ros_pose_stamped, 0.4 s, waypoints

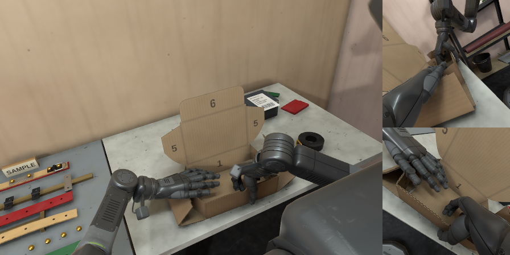R 415 -51 20, -13 6 -99, 99 4 -13, 41, tips 15 19 125, 23 73 125, 6 77 124, -10 40 66, -21 39 60. L 463 95 6, -13 -40 -91, -4 92 -40, 27, tips 55 -104 75, 26 -139 102, 4 -153 102, -18 -145 97, -41 -124 82. Base. Camera -41 252 658, 77 -27 -58, -40 -91 -10
right_pose: {position: {x: 0.4151, y: -0.0511, z: 0.0201}, orientation: {x: -0.691, y: -0.719, z: 0.025, w: 0.070}}
right_gripper: {position: 0.0414}
right_thumb: {thumb_x: 0.0150, thumb_y: 0.0186, thumb_z: 0.1246}
right_index: {index_x: 0.0235, index_y: 0.0729, index_z: 0.1249}
right_middle: {middle_x: 0.0061, middle_y: 0.0770, middle_z: 0.1237}
right_ring: {ring_x: -0.0096, ring_y: 0.0403, ring_z: 0.0661}
right_little: {little_x: -0.0210, little_y: 0.0387, little_z: 0.0597}
left_pose: {position: {x: 0.4631, y: 0.0948, z: 0.0058}, orientation: {x: 0.007, y: -0.977, z: 0.205, w: 0.067}}
left_gripper: {position: 0.0271}
left_thumb: {thumb_x: 0.0546, thumb_y: -0.1041, thumb_z: 0.0745}
left_index: {index_x: 0.0262, index_y: -0.1390, index_z: 0.1024}
left_middle: {middle_x: 0.0044, middle_y: -0.1533, middle_z: 0.1015}
left_ring: {ring_x: -0.0176, ring_y: -0.1447, ring_z: 0.0972}
left_little: {little_x: -0.0406, little_y: -0.1237, little_z: 0.0821}
base: {forward: 0.0000, left: 0.0000, turn_left: 0.000}

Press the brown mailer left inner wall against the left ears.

right_pose: {position: {x: 0.4107, y: -0.0513, z: 0.0116}, orientation: {x: -0.690, y: -0.718, z: 0.034, w: 0.078}}
right_gripper: {position: 0.0425}
right_thumb: {thumb_x: 0.0150, thumb_y: 0.0187, thumb_z: 0.1246}
right_index: {index_x: 0.0235, index_y: 0.0762, index_z: 0.1260}
right_middle: {middle_x: 0.0069, middle_y: 0.0756, middle_z: 0.1267}
right_little: {little_x: -0.0205, little_y: 0.0388, little_z: 0.0592}
left_pose: {position: {x: 0.4601, y: 0.0777, z: 0.0005}, orientation: {x: 0.000, y: -0.978, z: 0.199, w: 0.069}}
left_gripper: {position: 0.0289}
left_thumb: {thumb_x: 0.0556, thumb_y: -0.1031, thumb_z: 0.0754}
left_index: {index_x: 0.0264, index_y: -0.1436, index_z: 0.0966}
left_middle: {middle_x: 0.0045, middle_y: -0.1538, middle_z: 0.1020}
left_ring: {ring_x: -0.0179, ring_y: -0.1448, ring_z: 0.0974}
left_little: {little_x: -0.0401, little_y: -0.1227, little_z: 0.0846}
base: {forward: -0.0001, left: -0.0001, turn_left: 0.000}
